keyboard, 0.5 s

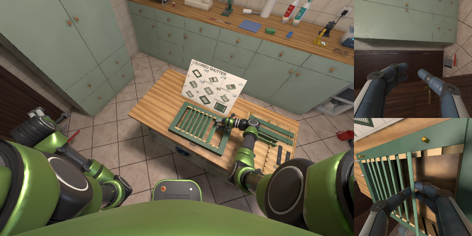R 283 871 431, -47 85 24, 75 53 -40, 0, tips 0 -9 144, 12 8 146, -12 8 146. L -583 509 302, -71 26 66, 16 96 -21, 20, tips 0 19 146, 12 -18 147, -12 -18 147. Base. Camera 931, 0 87 49, 100 0 0

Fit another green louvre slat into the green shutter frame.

R> a7 f9 w4 x1 thumb 0 -1 1 index 0 -1 -2 L> x1
